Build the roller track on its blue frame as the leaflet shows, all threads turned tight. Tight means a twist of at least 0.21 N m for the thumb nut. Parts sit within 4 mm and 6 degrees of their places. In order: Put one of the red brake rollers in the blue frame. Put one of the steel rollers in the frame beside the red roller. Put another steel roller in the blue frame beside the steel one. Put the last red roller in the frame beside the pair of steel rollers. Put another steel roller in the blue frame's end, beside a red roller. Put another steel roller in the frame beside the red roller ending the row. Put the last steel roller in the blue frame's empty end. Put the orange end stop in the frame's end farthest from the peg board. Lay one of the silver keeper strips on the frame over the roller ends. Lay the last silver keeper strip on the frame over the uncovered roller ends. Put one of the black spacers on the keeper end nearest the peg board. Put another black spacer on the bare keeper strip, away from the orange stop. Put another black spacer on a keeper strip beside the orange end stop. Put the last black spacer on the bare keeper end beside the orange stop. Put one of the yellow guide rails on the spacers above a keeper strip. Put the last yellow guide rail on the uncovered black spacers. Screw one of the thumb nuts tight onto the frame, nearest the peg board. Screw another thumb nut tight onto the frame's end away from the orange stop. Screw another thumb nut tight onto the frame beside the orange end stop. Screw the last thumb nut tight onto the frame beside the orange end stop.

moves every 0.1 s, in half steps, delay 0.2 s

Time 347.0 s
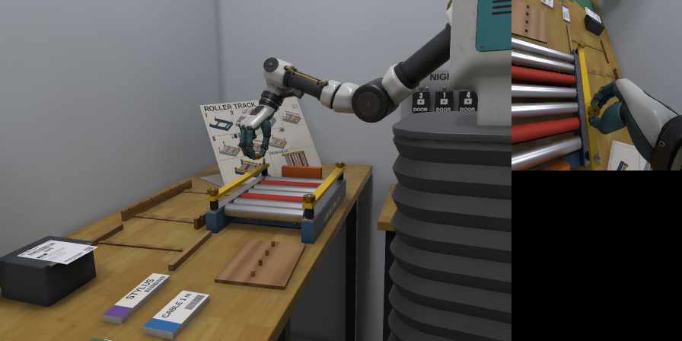C514 R499562565500600500418500443019t514530624i524564626m506563626r490543556l478542551e573524525

B514482491
hold
hold
Rt502519494i498488496m500489496
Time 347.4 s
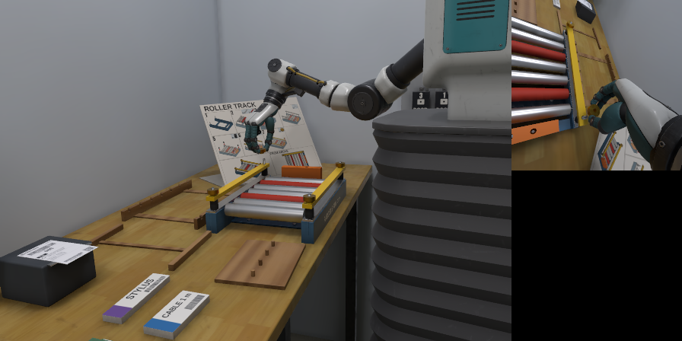C514 R502562585500600500415500447019t514530624i524564626m506563626r490543556l478542551e575524541

hold
hold
hold
hold
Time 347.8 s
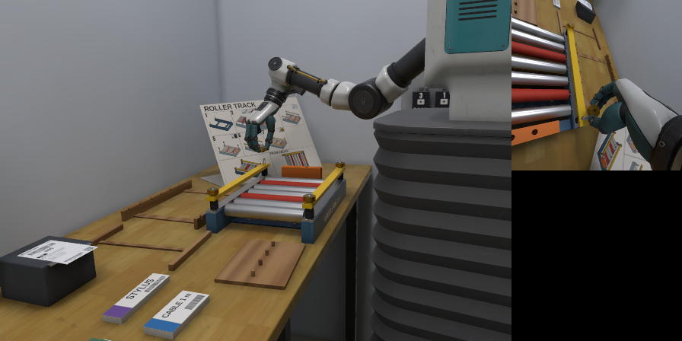C514 R502561583500600501415500447019t514530624i524564625m506563626r490543556l478542551e574524542

hold
hold
hold
hold
